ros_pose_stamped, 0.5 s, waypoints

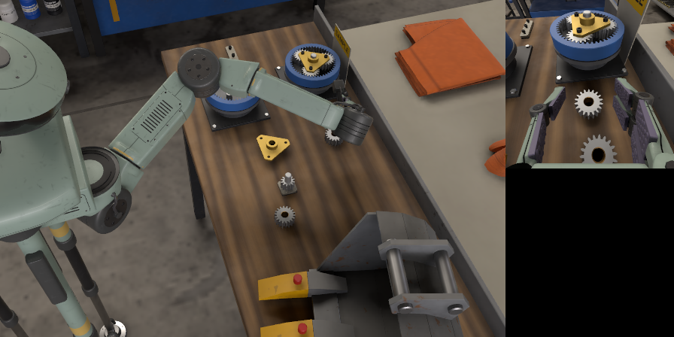R 844 138 68, 17 80 -57, 98 -22 -1, 68. Base. Camera 285 -807 1181, 22 58 -79, 94 -35 0
pose: {position: {x: 0.8439, y: 0.1382, z: 0.0678}, orientation: {x: -0.692, y: -0.554, z: -0.359, w: 0.293}}
gripper: {position: 0.0677}
base: {forward: 0.0000, left: 0.0000, turn_left: 0.000}

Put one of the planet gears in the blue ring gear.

pose: {position: {x: 0.8448, y: 0.1475, z: 0.0305}, orientation: {x: -0.690, y: -0.554, z: -0.362, w: 0.294}}
base: {forward: 0.0000, left: 0.0002, turn_left: 0.000}
